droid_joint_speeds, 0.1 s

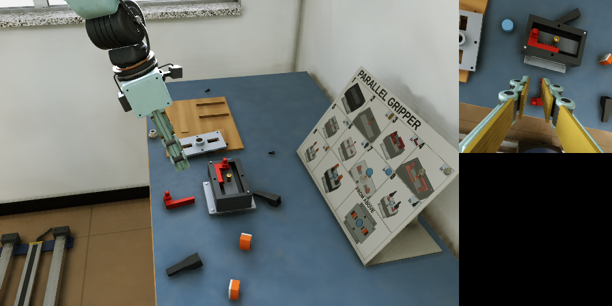R joints -27 28 125 -38 17 56, 664 252 121, 29 -6 -96, 9 -99 9, 24. Torso joints 22. Camera 628 -513 710, 16 78 -60, 98 -20 1

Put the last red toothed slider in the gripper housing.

[-0.06, 0.12, 0.18, -0.22, -0.02, 0.15, 0.86, 0.000]
